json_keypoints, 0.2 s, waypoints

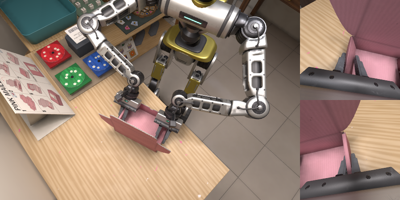R 510 -109 27, 65 0 -76, 1 -100 0, 9. L 514 92 41, 67 1 -74, 1 -100 0, 27. Base. Camera 769 105 920, -41 -14 -90, -46 89 7
{"right": {"points": [432.0, -109.7, 117.9, 510.3, -94.6, 27.1, 510.5, -123.9, 27.0]}, "left": {"points": [434.4, 91.1, 130.8, 514.8, 68.5, 41.5, 514.2, 115.5, 41.4]}, "base": [0.0, 0.0, 0.000]}

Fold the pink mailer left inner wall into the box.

{"right": {"points": [430.7, -108.9, 115.5, 510.9, -93.9, 26.5, 511.2, -121.0, 26.4]}, "left": {"points": [434.5, 96.5, 128.8, 514.3, 78.9, 38.9, 513.8, 116.1, 38.9]}, "base": [0.0, -0.1, 0.000]}
